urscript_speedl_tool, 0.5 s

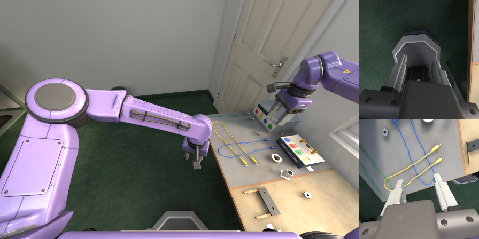R 409 366 352, 0 100 0, -3 0 -100, 52. L 62 507 241, 0 100 0, 96 0 -28, 45. Base. Head 0 47. Camera 1390, 0 73 68, 100 0 0

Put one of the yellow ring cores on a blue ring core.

speedl(in_tool([0.002, 0.000, 0.000, 0.00, 0.00, 0.00]), a=5) # right
rq_move(115) # right
speedl(in_tool([0.000, 0.001, 0.000, 0.00, 0.00, 0.00]), a=5) # left
rq_move(134) # left
set_base([-0.069, 0.000, -0.001])
set_head([0.00, 0.00])
